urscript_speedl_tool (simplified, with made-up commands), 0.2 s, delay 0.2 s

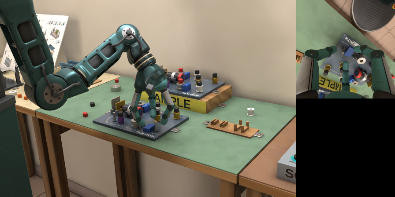R -11 430 997, 0 100 0, -86 0 52, 52, tips 0 -34 152, 29 17 153, -30 17 153. Base. Camera 480, -2 35 94, 100 6 0

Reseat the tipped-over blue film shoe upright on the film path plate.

speedl(in_tool([0.005, 0.002, 0.038, 0.00, 0.00, -0.04]), a=5)
rq_move(164)
set_thumb([0.000, 0.000, 0.000])
set_index([0.000, 0.000, 0.000])
set_middle([0.000, 0.000, 0.000])
set_base([0.000, 0.000, 0.00])
